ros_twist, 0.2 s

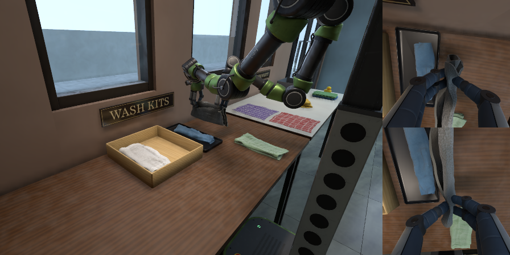R 466 -49 178, 3 -1 -100, 0 -100 1, 2, tips 0 -2 144, 12 17 146, -12 17 145. L 635 -50 161, 5 0 -100, -1 -100 0, 4, tips 0 18 143, 12 -3 148, -12 -2 146. Base. Camera -107 899 546, 58 -71 -41, -77 -64 4

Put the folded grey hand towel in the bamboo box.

right_twist: {linear: {x: 0.015, y: 0.063, z: 0.033}, angular: {x: 0.03, y: -0.01, z: -0.05}}
right_gripper: {position: 0.000}
right_thumb: {thumb_x: 0.000, thumb_y: 0.000, thumb_z: 0.000}
right_index: {index_x: 0.000, index_y: 0.000, index_z: 0.000}
right_middle: {middle_x: 0.000, middle_y: 0.000, middle_z: 0.000}
left_twist: {linear: {x: 0.014, y: 0.062, z: 0.039}, angular: {x: 0.00, y: 0.00, z: 0.00}}
left_gripper: {position: 0.000}
left_thumb: {thumb_x: 0.000, thumb_y: 0.000, thumb_z: 0.000}
left_index: {index_x: 0.000, index_y: 0.000, index_z: 0.000}
left_middle: {middle_x: 0.000, middle_y: 0.000, middle_z: 0.000}
cmd_vel: {linear: {x: 0.000, y: 0.000}, angular: {z: 0.00}}
